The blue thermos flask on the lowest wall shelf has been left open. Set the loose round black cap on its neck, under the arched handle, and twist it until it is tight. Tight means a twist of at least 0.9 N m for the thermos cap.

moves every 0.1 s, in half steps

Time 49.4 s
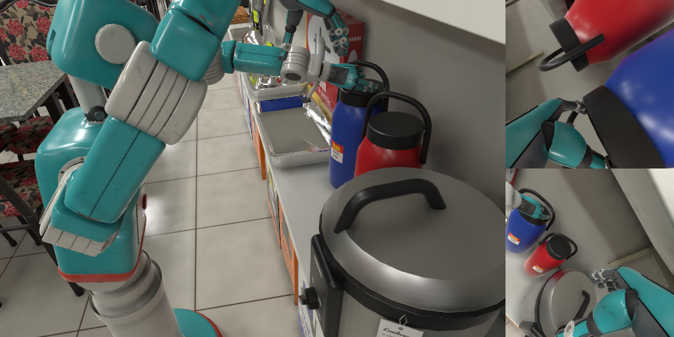C536 R516537366500600500599500513063t510492581i514569582m503570583r492570580l481569568e471534331 L555580435575543550442507581063t508509581i514430582m504430583r494474543l486474539e467560440

L495502504501526498500t507498501i504501500
L493502503501528498500
L494502506500534500500t506497501i504501500
L494502506498532499500t506497501i504502501
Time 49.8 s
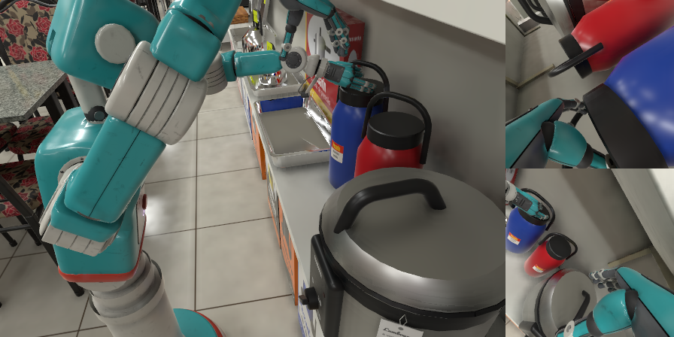C536 R516537366500600500599500513063t510492581i514569582m503570583r492570580l481569568e471534331 L555579435584543534460507591063t509509581i515430581m504430583r494474543l486474539e467568442

L493504503499520497500t506497501i503504501
Li503505502
Lt507497501i503506502
Lt508497501i503508502
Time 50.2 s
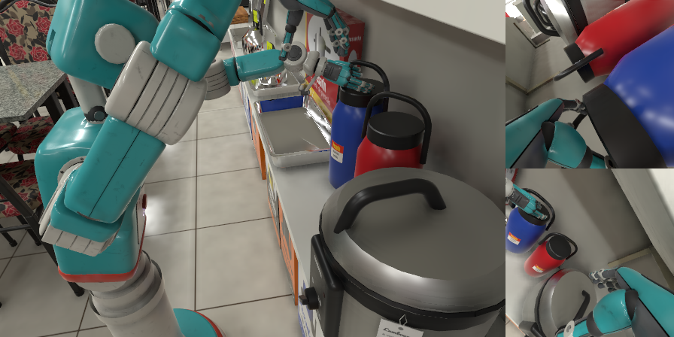C536 R516537366500600500599500513063t510492581i514569582m503570583r492570580l481569568e471534331 L555580435587542526468508594063t509509581i515431582m504430583r494474543l486474539e468571441

Li503508502
Li503508502
L496500499t508496502i503509502
L496492499t509496502
L496488499500492500500i503509502
L498490496500476500500i502507501
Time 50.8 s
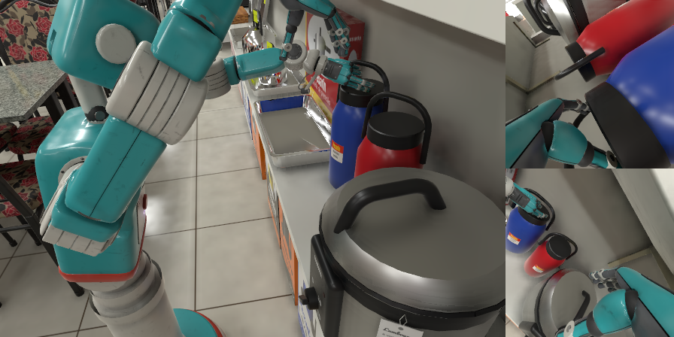C536 R517537366500600500599500513063t510492581i514569582m503570583r492570580l481569568e471534331 L555579436586543528466508594063t513507582i517438584m504430583r494474543l486474539e467570442

L498492492500466500500
L497494491501468498500t503498501i499499500
L497498491499472497500t501499500i498492499
L495500492498472499500t499500500i498490498
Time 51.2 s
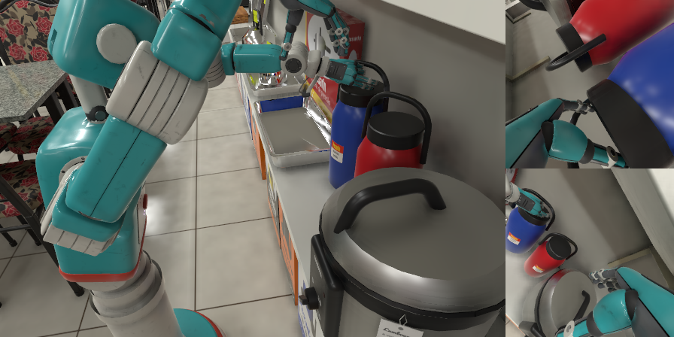C536 R516537366500600500599500513063t510492581i514569582m503570583r492570580l481569568e471534331 L556578435578542547446507584061t515505582i517437584m504430583r494474543l486474539e466561441

L495500492499470502500t498501500
L497500491499466502500t497502499
L498498492498462499500t496502499
L500498493499460497500
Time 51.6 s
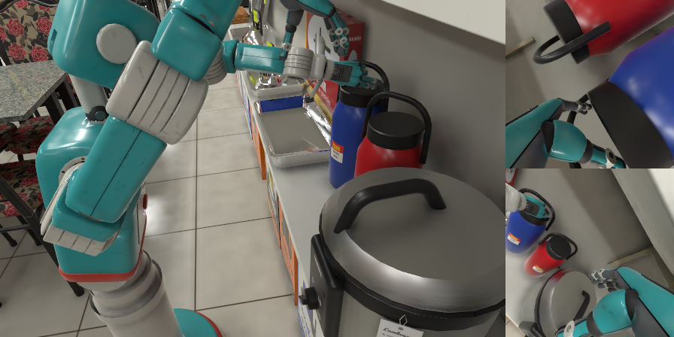C536 R517537366500600500599500513063t510492581i514569582m503570583r492570580l481569568e471534331 L556578435564543564427507568063t512507581i516432583m504430583r494474543l486474539e468559437

L502500494501460498500t498501500e527504458
L502500494500460500500
L502502494500462500500
L501508496500466500500
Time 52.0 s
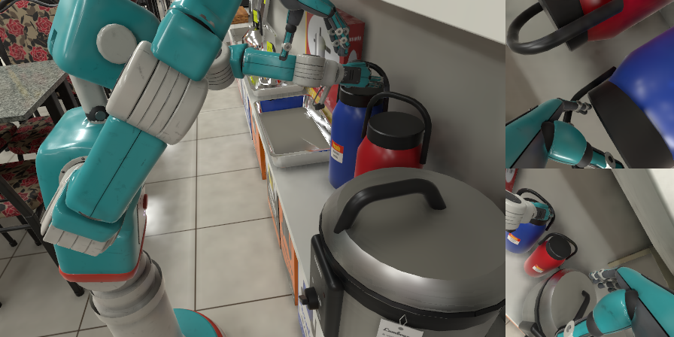C536 R517537366500600500599500513063t510492581i514569582m503570583r492570580l481569568e471534331 L556578434543542580411508544063t510508581i516432583m504430583r494474543l486474539e473559428

L497510498500480500500
L494510498500498500500
L493506500500518500500
L491502503500534500500
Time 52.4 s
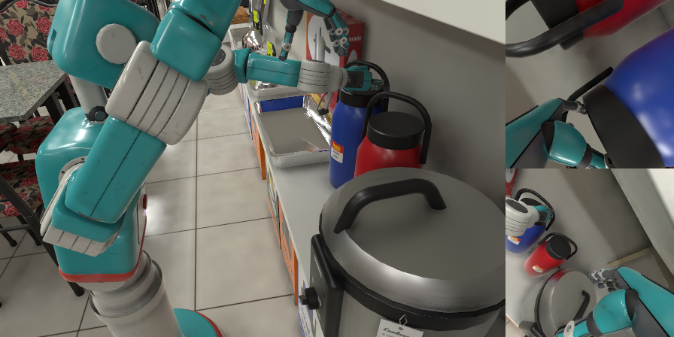C536 R516537366500600500599500513063t510492581i514569582m503570583r492570580l481569568e471534331 L556580434540542581409508541063t508508581i514432582m504430583r494474543l486474539e474561427

L491502503500540500500t503500500i502498499
L491502503500540500500e479500536
L491502503500542500500t504500500e479494529
L491502503500540500500i503497499e485498523
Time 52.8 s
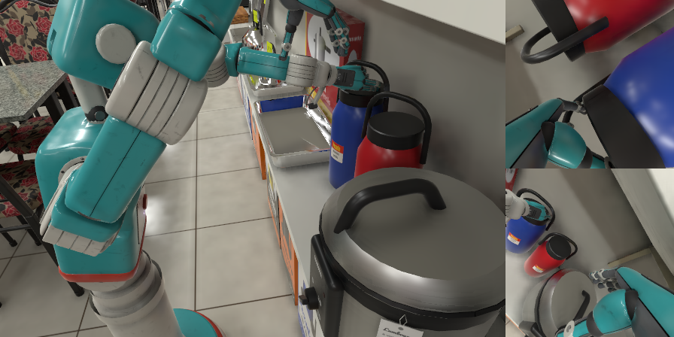C536 R516537366500600500599500513063t510492581i514569582m503570583r492570580l481569568e471534331 L556580434562542567424508565063t508509581i514432583m504430583r494474543l486474539e469559436

L492502505500538500500t505499501e487498516
L492504505499536502500t505499501e494494506
L492502505500528500500t506499501i504497499e497506508
L494500501499522497500
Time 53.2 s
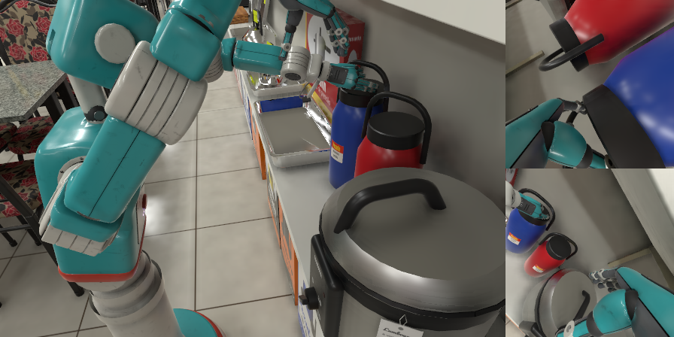C536 R516537366500600500599500513063t510492581i514569582m503570583r492570580l481569568e471534331 L555580435575543550442507581063t508508581i514430582m504430583r494474543l486474539e467558439

L494502501501522498500t506499501
L493502503501522498500t506498501i504498499
L493502503500528500500t506498501
L493502503500534500500i504499500
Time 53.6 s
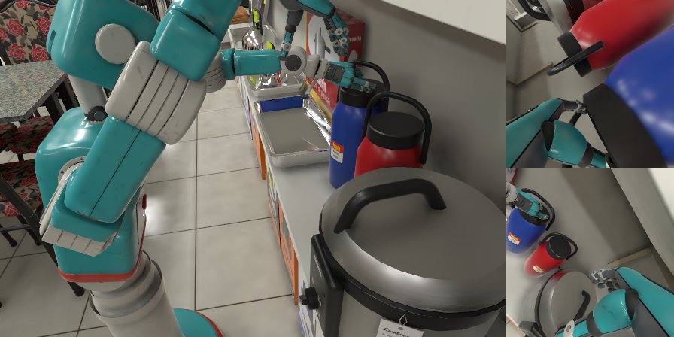C536 R516537366500600500599500513063t510492581i514569582m503570583r492570580l481569568e471534331 L555580435583543537456507590063t509508581i516430582m504430583r494474543l486474539e467567442

L493502503501526498500t506498501
L494502501499512497500
L496502499500504500500
Lt507498501i503500500
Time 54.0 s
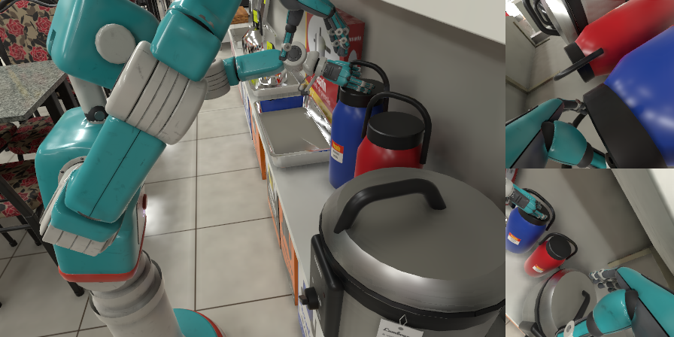C536 R516537366500600500599500513063t510492581i514569582m503570583r492570580l481569568e471534331 L555580436587542526467508594063t509508581i516429582m504430583r494474543l486474539e468571442

hold
hold
L497496498
L497490498500498500500i503501500
L496488495500484500500
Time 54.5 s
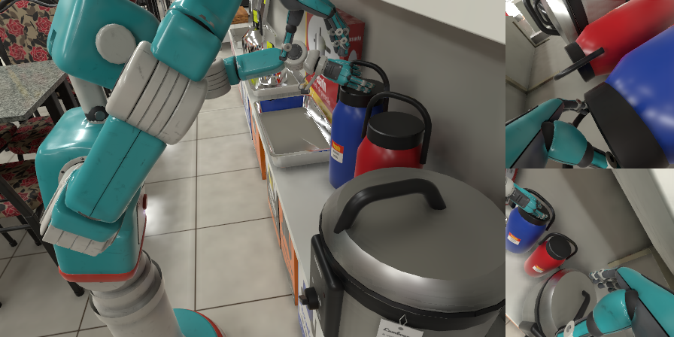C536 R517537366500600500599500513063t510492581i514569582m503570583r492570580l481569568e471534331 L555579436586543527467507594063t512508581i518430582m504430583r494474543l486474539e468570441

L497490493501470498500i500501501
L497494491499468497500i498500500
L497496491498470499500t500499500i497500500e502452482
L495498492500472500500t497501500
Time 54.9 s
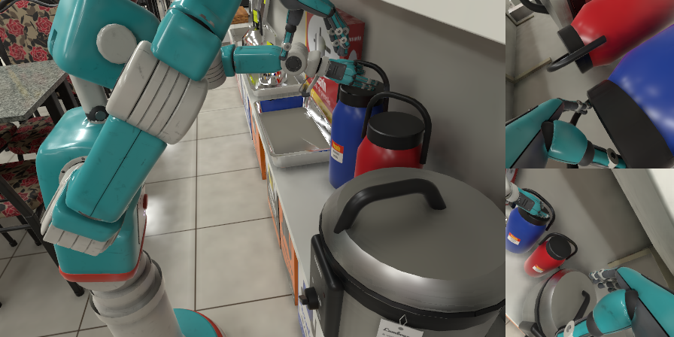C536 R516537366500600500599500513063t510492581i514569582m503570583r492570580l481569568e471534331 L556578435578543545447507585063t515506582i517432583m504430583r494474543l486474539e466562441

L495500492500472500500t496501500
L495500492498472499500
L498500492498468499500t498501500
L499500494498464499500
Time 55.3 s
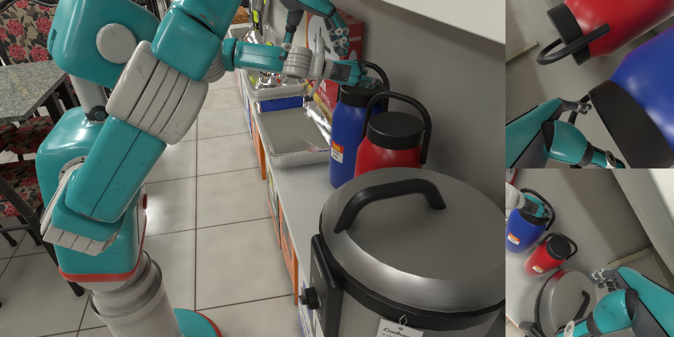C536 R517537366500600500599500513063t510492581i514569582m503570583r492570580l481569568e471534331 L556578435567542561431508572063t511507581i516432583m504430583r494474543l486474539e468558437

L500500493500460500500
L500498493500460500500t499500500
L502502494500460500500
L501506496500460500500
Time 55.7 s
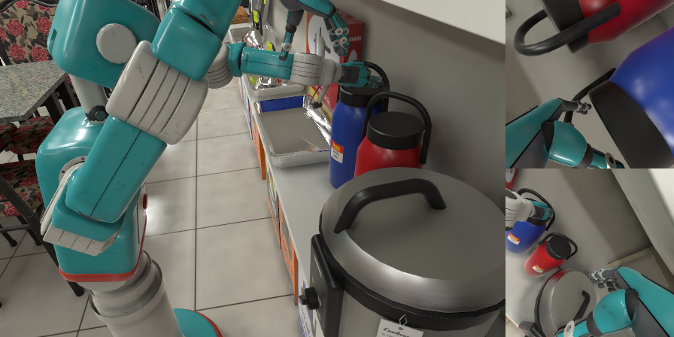C536 R516537366500600500599500513063t510492581i514569582m503570583r492570580l481569568e471534331 L556578434547542578413508548063t510508581i516432583m504430583r494474543l486474539e472559430

L498508496500470500500
L497510498500486500500
L496508499500504500500
L492504502500524500500e492496523
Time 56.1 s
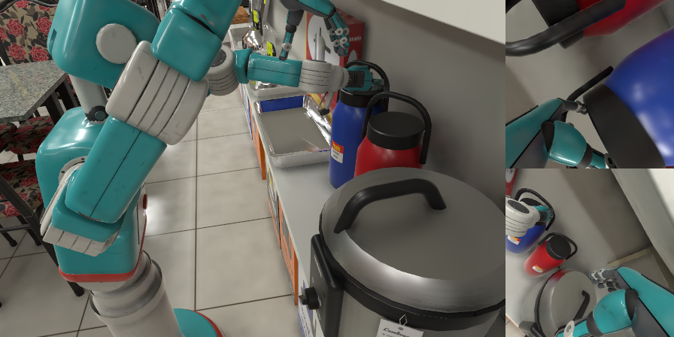C536 R516537366500600500599500513063t510492581i514569582m503570583r492570580l481569568e471534331 L556580434537543583408508538063t508508581i515432582m504430583r494474543l486474539e475561426

L491502503500536500500t502500500
L490502505500540500500t503500500
L491502503500542500500i502498500
L491500503500540500500
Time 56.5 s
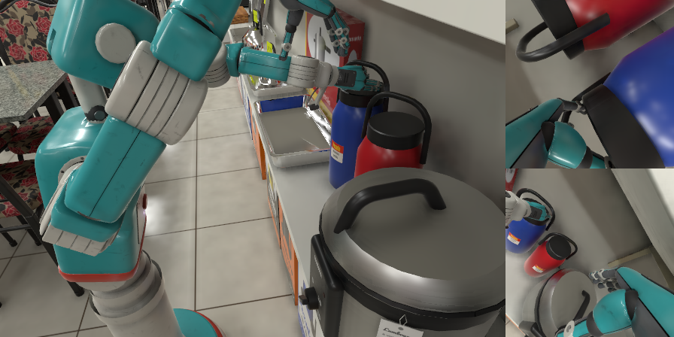C536 R516537366500600500599500513063t510492581i514569582m503570583r492570580l481569568e471534331 L556580434558543569421508561063t508508581i514431582m504430583r494474543l486474539e470559435

L491502503500538500500t505500501i503499500
L492502505500536500500i503499500
L493502503500534500500e494498506
L493502503501528498500t506499501
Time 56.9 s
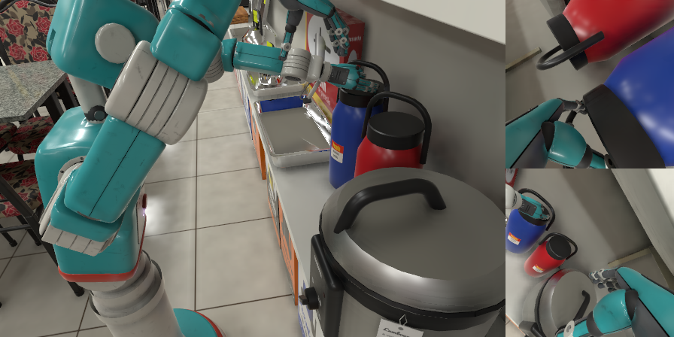C536 R516537366500600500599500513063t510492581i514569582m503570583r492570580l481569568e471534331 L555580435574543552440507579063t508509581i514430582m504430583r494474543l486474539e467558439

L494502501501522498500i504500500
L494502501500520500500
L493502503500524500500
L492502505500530500500t506498501
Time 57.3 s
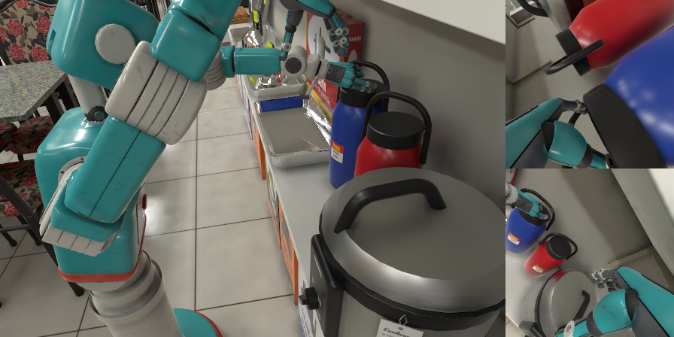C536 R516537366500600500599500513063t510492581i514569582m503570583r492570580l481569568e471534331 L555580435581543540453507588063t509509581i515430582m504430583r494474543l486474539e466565442

L492502505500534500500i503501500
L494502501499524497500
L496502499
Lt506498501
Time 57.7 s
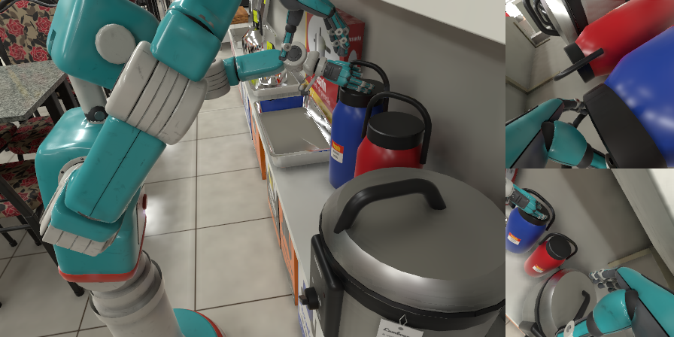C536 R516537366500600500599500513063t510492581i514569582m503570583r492570580l481569568e471534331 L555580435587542526468508594063t509509581i516430582m504430583r494474543l486474539e468571442

hold
Li502502501
Lt506497501
hold
L496494499t507497501
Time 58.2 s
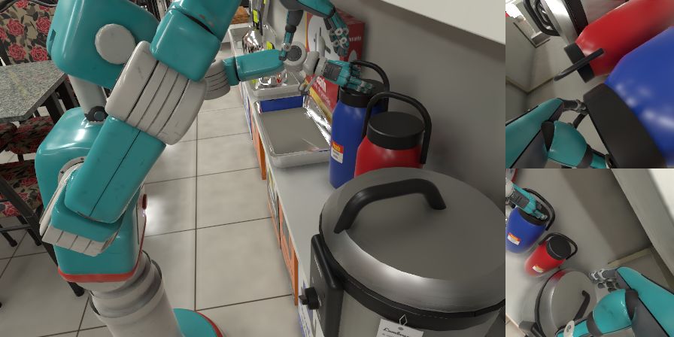C536 R516537366500600500599500513063t510492581i514569582m503570583r492570580l481569568e471534331 L555580436587542526468508594063t509508581i516430582m504430583r494474543l486474539e468571442

L497488498500496500500
L496488495500482500500
L497492491500470500500i499500500
L497494491500468500500t501499501i498499500
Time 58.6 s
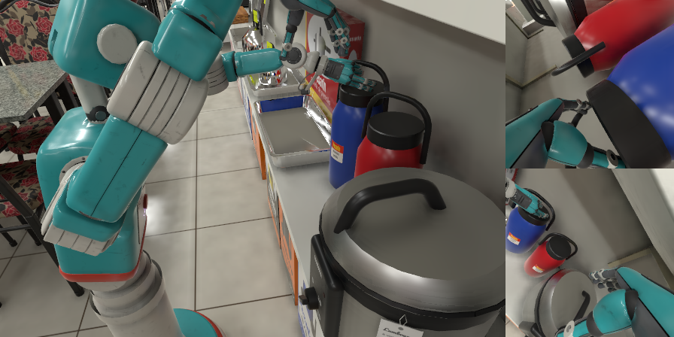C536 R517537366500600500599500513063t510492581i514569582m503570583r492570580l481569568e471534331 L555578436583543537456507590063t514506582i518431582m504430583r494474543l486474539e466567442

L497496491500470500500e503446478
L495498492498472499500t497501500e505446470
L495500492498474499500t496501500e507468474
L495502492499474502500t496502499e511496483
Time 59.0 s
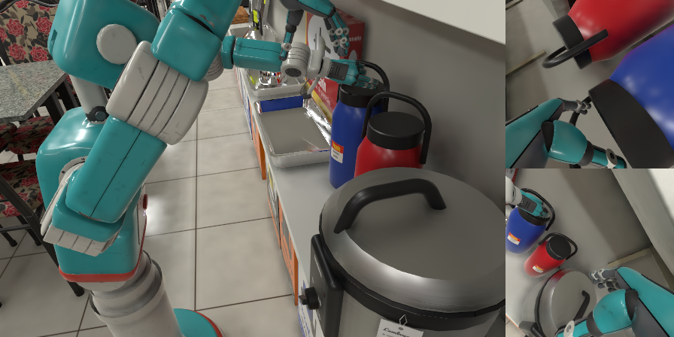C536 R516537366500600500599500513063t510492581i514569582m503570583r492570580l481569568e471534331 L556578435574542553439507579063t513507582i516431582m504430583r494474543l486474539e466557438

L497500493500470500500e514510485
L499500494500466500500
L500498493498462499500
L500500493498460499500
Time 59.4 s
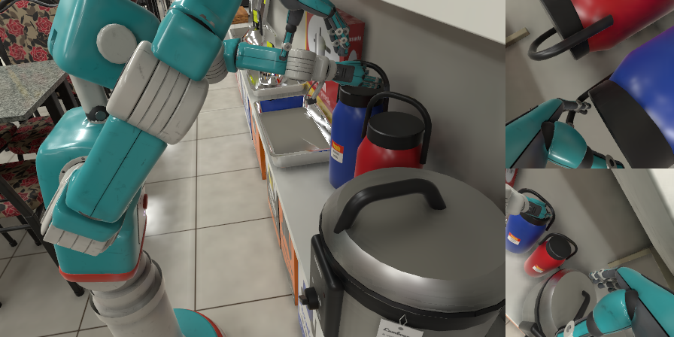C536 R517537366500600500599500513063t510492581i514569582m503570583r492570580l481569568e471534331 L556578434559543569422508562063t510508581i516431582m504430583r494474543l486474539e469558435

L501502496501460498500
L501504496503462499500
L501508496500468500500
L498512496500482500500
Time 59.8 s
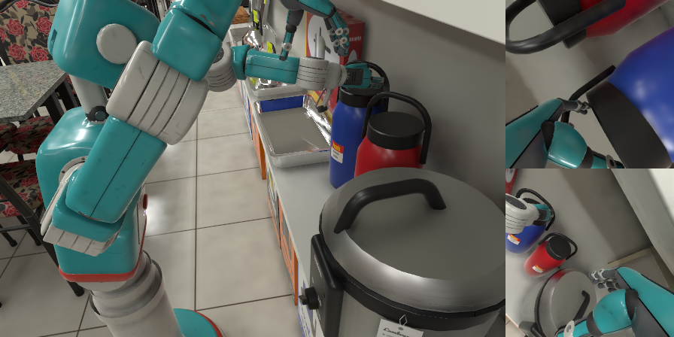C536 R517537366500600500599500513063t510492581i514569582m503570583r492570580l481569568e471534331 L556579434538542582408508539063t510508581i516431582m504430583r494474543l486474539e474559426

L496512499500500500500
L492506502500520500500
L489504502500534500500
L491502503500540500500
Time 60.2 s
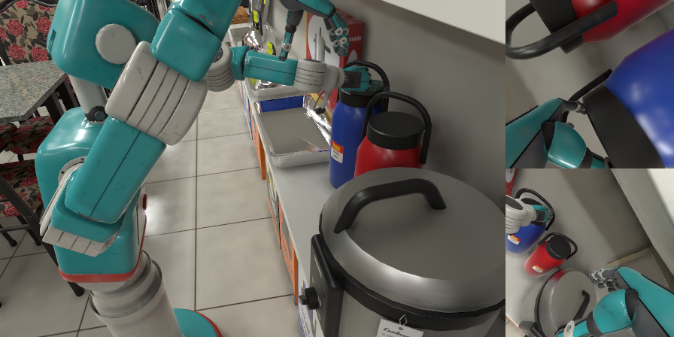C536 R516537366500600500599500513063t510492581i514569582m503570583r492570580l481569568e471534331 L556580434546542578413508548063t507508581i514430582m504430583r494474543l486474539e472559430

L490502505500540500500t504500501i502500500e480496535
L491502506500540500500e481498529
L492502505499540502500t505499501i503500500e484506525
L492502505499538502500t506499500e491506518
